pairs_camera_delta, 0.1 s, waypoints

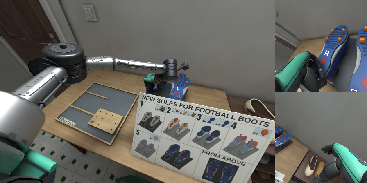R 462 -157 137, 3 71 70, 34 -67 66, 96, tips 15 -12 123, 21 106 124, 4 106 125, -13 107 122, -28 104 102. L 91 -9 596, 4 71 70, 46 61 -64, 4, tips 19 -33 106, 18 -59 108, 6 -45 63, -10 -43 56, -22 -42 50. Base. Head 20 39. Camera 554, -4 -71 -71

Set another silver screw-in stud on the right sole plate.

R: position x=+0 y=+0 z=-1 rotation rx=+0.2 ry=+0.1 rz=+0.0 | L: position x=+0 y=+0 z=+0 grip=-4 thumb thumb_x=-1 thumb_y=-6 thumb_z=-4 index index_x=+2 index_y=+9 index_z=-5 middle middle_x=+0 middle_y=+1 middle_z=+1 ring ring_x=+1 ring_y=+1 ring_z=+1 little little_x=+1 little_y=+1 little_z=+1 | base forward=+0 left=+0 turn_left=+0.1 | head pan=-0.3 tilt=-0.3
